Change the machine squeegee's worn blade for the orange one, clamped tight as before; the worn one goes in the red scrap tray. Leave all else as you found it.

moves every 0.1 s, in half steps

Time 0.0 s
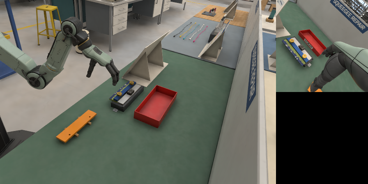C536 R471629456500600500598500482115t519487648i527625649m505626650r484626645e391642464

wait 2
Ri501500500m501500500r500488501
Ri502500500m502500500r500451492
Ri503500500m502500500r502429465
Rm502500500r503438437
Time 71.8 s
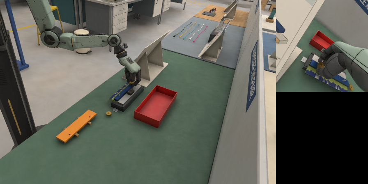C536 R508662502499600500588500452020t521536649i531575650m508575650r487548574e394608515

R500498500501446498500i499496499r500501497
R500500500500446500500
R500500500500448500500t498511497m500495498r500501497
R500500500501448498500
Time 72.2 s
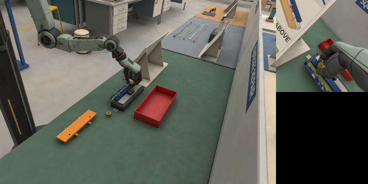C536 R508662502500600500599500486020t521536649i531575650m508575650r487549571e393608513

R500500500502446501500r500501497
R500498500502446501500
R500500500500444500500
R500500500500442500500r500502499
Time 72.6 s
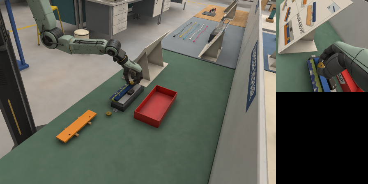C536 R508662502500600500594500534019t520536649i531575650m508575650r486550568e397607510

R500500500500438500500
R502500501502434501500
R502500501501430503500
R500500500499426502500
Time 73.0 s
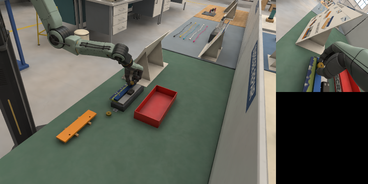C536 R508662502500600500564500576020t520536649i531575650m508575650r486552567e409603504

R500500500500422500500
R500500500501420503500
R500500500501422503500
R500500500499424502500
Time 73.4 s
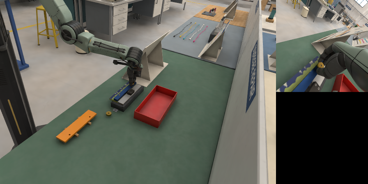C536 R508662502501600500517500599019t520536649i531575650m508575650r486552567e427593498

R499500502499430502500
R499500502499438502500
R499500502498444504500
R499500502496452503500
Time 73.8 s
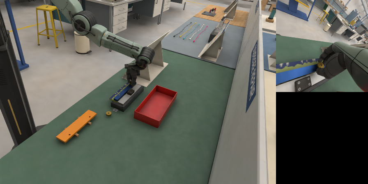C536 R509662502501600500464500593019t520536649i531575650m508575650r486552567e444579496

R499500502497464501500
R499498502499480502500
hold
Rt498510497
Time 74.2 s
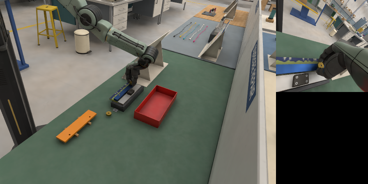C536 R508662502500600500452500588019t520536649i531575650m508575650r486552567e451572496

hold
Rt498507498i500497499m500497499
R499500502500502500500t500502500i500499500m500499500
R499500502500508500500t501500500i500501500m500501500
